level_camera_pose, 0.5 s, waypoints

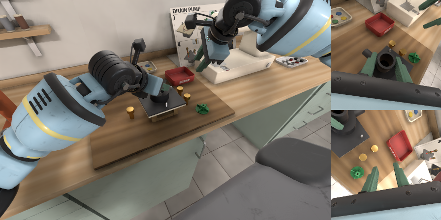R 115 228 460, -21 86 45, -6 -48 88, 36. L -19 277 401, 43 60 68, 84 1 -54, 41. Base. Head -29 45. Camera 1304, 0 70 71, 100 0 0
R529557365479586545494452588036 L495569350543560568584501446041 B500500500 E500500

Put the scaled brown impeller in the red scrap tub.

R529557365479586546495452588033 L495566350543560568584501446026
